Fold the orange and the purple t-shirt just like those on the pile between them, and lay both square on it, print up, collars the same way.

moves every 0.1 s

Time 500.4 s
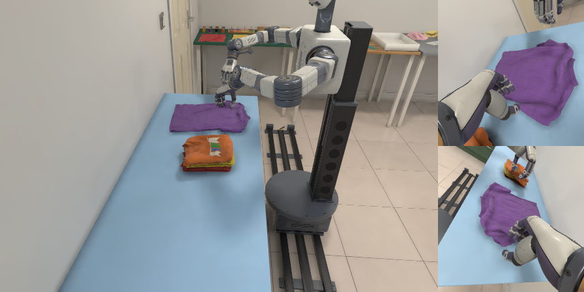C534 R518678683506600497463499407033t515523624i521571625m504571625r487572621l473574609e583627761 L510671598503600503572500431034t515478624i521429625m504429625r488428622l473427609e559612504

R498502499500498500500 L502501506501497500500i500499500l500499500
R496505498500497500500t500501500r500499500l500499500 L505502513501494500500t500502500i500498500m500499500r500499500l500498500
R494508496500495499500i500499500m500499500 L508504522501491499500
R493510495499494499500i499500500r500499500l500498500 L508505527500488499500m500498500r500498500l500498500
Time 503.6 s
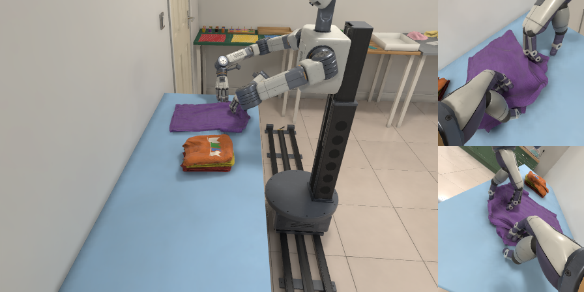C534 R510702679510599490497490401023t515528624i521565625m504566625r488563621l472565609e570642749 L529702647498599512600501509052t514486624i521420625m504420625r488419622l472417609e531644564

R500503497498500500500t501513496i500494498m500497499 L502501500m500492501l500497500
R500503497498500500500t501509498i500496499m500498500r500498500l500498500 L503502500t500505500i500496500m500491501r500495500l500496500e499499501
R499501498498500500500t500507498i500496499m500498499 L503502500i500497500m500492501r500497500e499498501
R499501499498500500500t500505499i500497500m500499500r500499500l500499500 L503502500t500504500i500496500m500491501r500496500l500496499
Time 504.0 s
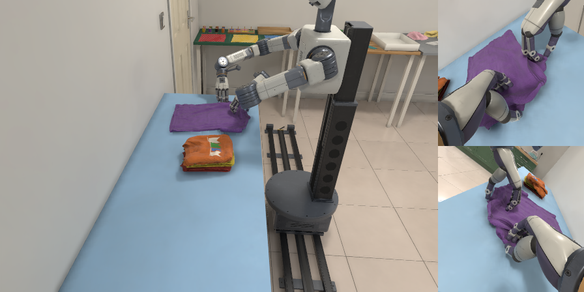C534 R510702678510599488497488401008t516539622i521560624m504563624r488561621l472563609e570643749 L530702647498599512600501509062t515491624i521415625m504414625r488414622l472412609e531644565

R499501498497500500500i500497500m500498500r500498500l500498500 L502502500m500492501
R500500498497500500500t500503499 L502502500t500504500i500496500m499492500r500496500l500496499
R500500499498500500500t500503499i500497499m500498500r500498500l500497500 L502502500m499493500
R499500499498500500500t500503499r500498500 L502502500t500504500i500497500m499493500r500497500l500498499
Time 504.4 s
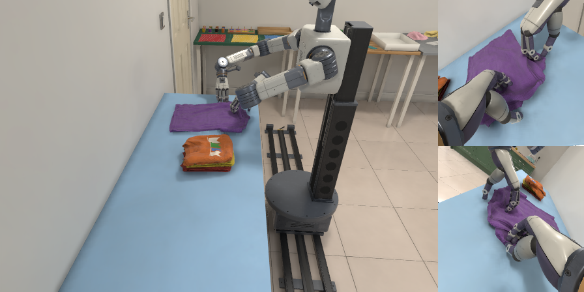C534 R510702677510598484497484401002t516542621i521558624m504560624r488558621l472560609e571644749 L531702647498599512600501509072t515496624i521411625m504406625r488410622l472407608e531644565

Ri500497499 Li500498500r500498500
Rm500499500 L502502499m500497501
R500501500 Lm500499501
Rt501503499i499497499r500499500l500499500 Lm500501501
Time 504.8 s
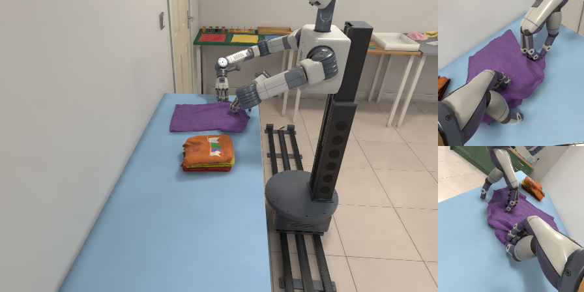C534 R510702677510598483497483401001t516542621i521557624m504559624r488557621l472558609e571644749 L531702647498599512600501509076t515498624i521409625m504403625r488408622l473410609e531644565

L500502500m500502501
Lm499503501
Ri500496499m500499500 Lm499504500
Rt501504499 L500502500m499505500
Lm500506500
Rr500499500
Rm500499500l500499500 Lm500505501
Rt501504499
R500500500 Lm500504501
Ri500495499
R500499500m500499500
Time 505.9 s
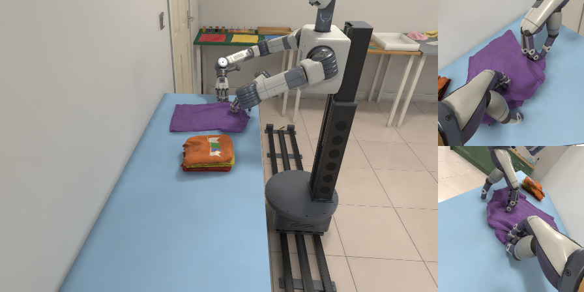C534 R510702677510598483497483401000t516543621i521557624m504558624r488555621l472557609e571644749 L531701647498599512600501509074t515498624i521409625m504409626r488408622l473410609e531644566

R500498500t501505499r500499500
R500496501m500499500l500499500 Lm500503500
R501494503i499495498m500499500
R501492504t501506498i499494498m500498500r500499500l501498500e502493505
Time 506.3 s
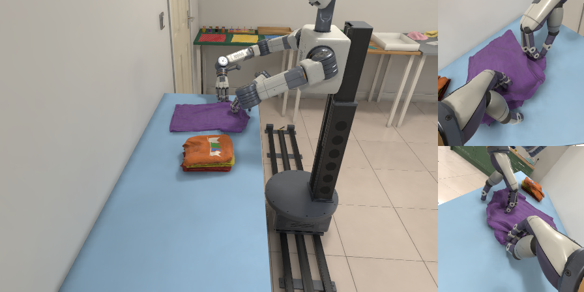C534 R510700677510598483497483401000t516543622i521557625m504557624r488555621l472556609e571643749 L531701647498599512600501509073t515498624i521409625m504409625r488408622l473410609e531644566

R502492506
R503494507t501506498i500493498r500499500
R504496507500499500500
R505497508500498500500r500499500 Lm499501500
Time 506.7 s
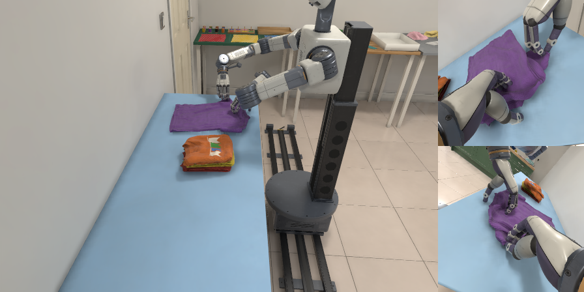C534 R511698680510598483498483401000t516543622i521557625m504556624r488554621l473555609e573641751 L531701647498599512600501509073t515498624i521409625m504410625r488408622l473410609e531644566

R506497509499498499500t501507498m500499500l500499500
R506498508499498499500
R505499507i500493498r500499500
R503500504500499500500t501507497i499492497m500498499
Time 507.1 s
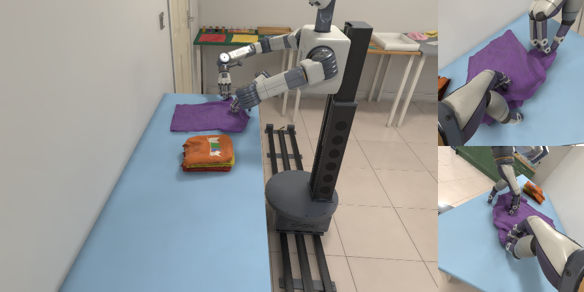C534 R514697683511598482500482402000t516543622i521557625m504555624r488553621l473554609e575640753 L531702647498599512600501509074t515498624i521409625m504409625r488408622l473410609e531644566

Rr500499500l500499500 Lm500501501
Rt500508497
R500500500m500499500
Lm500500501
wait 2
R499501502
R499501503499500500500
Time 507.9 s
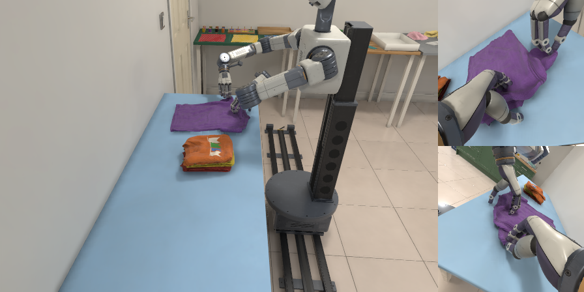C534 R514697684511598482500482402000t515543622i520557625m504554624r488552621l473553609e575640753 L531701647498599512600501509074t515498624i521409625m504409626r488408622l473410609e531644566

R499501505498500500500
R498501506498500500500
R498502507498500500500
R498502507498500500500 Lm500499500
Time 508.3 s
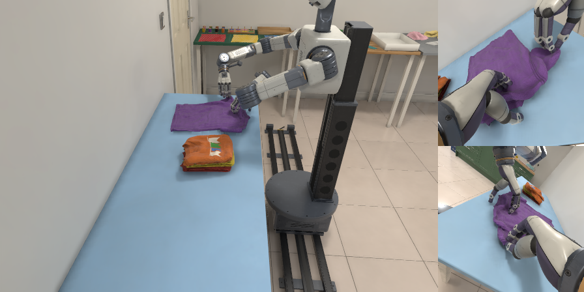C534 R514697685511597480500480402000t515543622i520557625m504554624r488552621l473553609e576641754 L531701647498599512600501509074t515498624i521409625m504409626r488408622l473410609e531644566

R499502507498500500500
R499502506
R499501506498500500500
R498501506
